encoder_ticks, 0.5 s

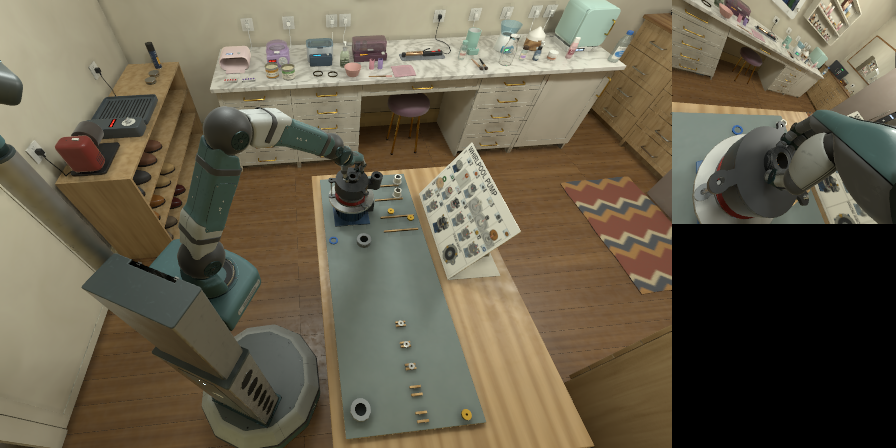R joints 24 23 107 12 0, 595 -219 1092, 0 0 -100, 92 -40 1, 33, tips 16 23 124, 22 70 125, 5 72 126. Torso joints 720. Base. Camera -246 -501 1921, 58 24 -78, 37 -93 0
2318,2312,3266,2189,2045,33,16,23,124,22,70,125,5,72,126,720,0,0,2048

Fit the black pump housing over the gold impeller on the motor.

2318,2308,3275,2182,2045,18,21,60,110,20,45,116,5,56,120,721,0,0,2048
